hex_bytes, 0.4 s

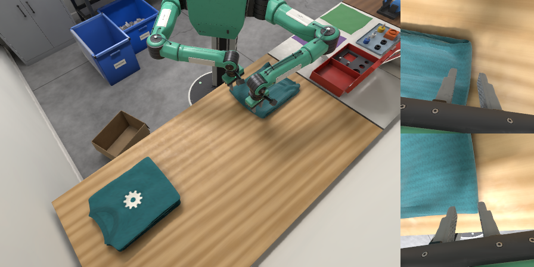R 122 1001 895, 15 98 12, -79 19 -58, 34. L 225 998 739, 15 98 12, -80 19 -57, 34. Base. Camera 1900, -6 86 51, 100 7 0

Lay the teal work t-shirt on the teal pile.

82686B8CF7FD7FE759B0C8267E98ED8027E9762B20800800800
